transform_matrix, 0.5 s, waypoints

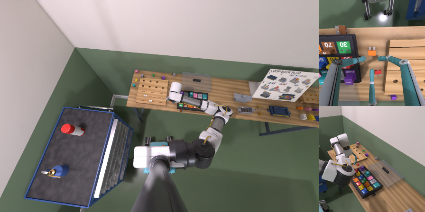R 514 -140 49, 17 -3 -99, 62 78 8, 43, tips 0 -28 200, 24 14 200, -24 14 199. Base. Camera 36 -9 1093, 36 0 -93, -1 -100 0
matrix: -0.765 0.622 0.165 0.514 0.627 0.779 -0.029 -0.140 -0.147 0.081 -0.986 0.049; gripper: 0.043; thumb: 0.000 -0.028 0.200; index: 0.024 0.014 0.200; middle: -0.024 0.014 0.199
base: 0.000 0.000 0.000

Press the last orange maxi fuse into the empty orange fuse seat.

matrix: -0.743 0.648 0.171 0.514 0.654 0.756 -0.025 -0.142 -0.145 0.093 -0.985 0.010; middle: -0.023 0.014 0.199
